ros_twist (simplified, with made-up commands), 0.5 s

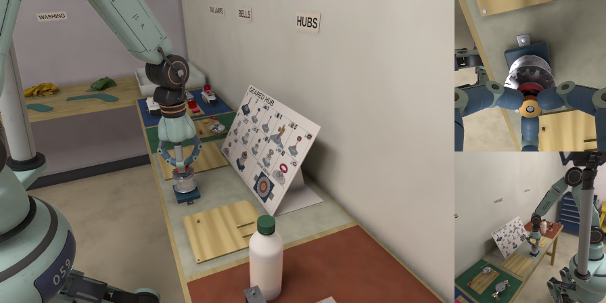R 282 216 88, 0 0 -100, 93 -37 0, 16, tips 0 -16 132, 13 8 132, -14 8 132. Base. Camera 426 -438 490, -3 87 -48, 100 0 -6

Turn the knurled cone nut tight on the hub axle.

twist: {linear: {x: 0.000, y: 0.000, z: -0.001}, angular: {x: 0.01, y: 0.00, z: -2.24}}
gripper: {position: 0.001}
thumb: {thumb_x: 0.000, thumb_y: 0.000, thumb_z: 0.000}
index: {index_x: 0.000, index_y: 0.000, index_z: 0.000}
middle: {middle_x: 0.000, middle_y: 0.000, middle_z: 0.000}
cmd_vel: {linear: {x: 0.000, y: 0.000}, angular: {z: 0.000}}
